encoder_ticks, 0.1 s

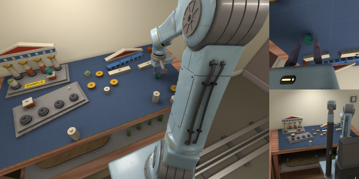R joints 36 14 17 115 -22 61 -32, 443 -145 55, 0 0 -100, 0 100 0, 39. Torso joints 380. Base. Camera 12 154 505, 61 -25 -75, -39 -92 0
2452,2206,2247,3355,1802,2741,1687,39,380,0,0,2048

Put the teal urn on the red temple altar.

2447,2224,2243,3375,1807,2696,1708,39,380,0,0,2048
